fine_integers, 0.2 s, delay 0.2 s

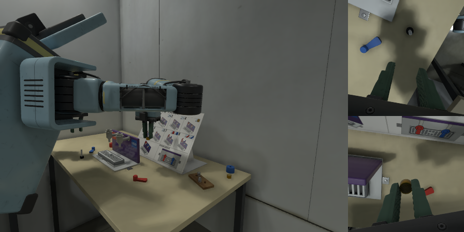R 432 -291 162, 0 0 -100, -7 -100 0, 18. L 416 146 152, -1 1 -100, -97 25 1, 35. Base. Camera -307 -712 376, 92 36 -14, 37 -93 1
43159,-29099,16184,31373,-1130,0,1824,41574,14556,15242,-19205,24823,227,3479,0,0,0

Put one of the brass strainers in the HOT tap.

44838,-18837,18936,31238,-3181,58,1340,41576,14558,15210,-19209,24828,220,3479,-1,-1,-1
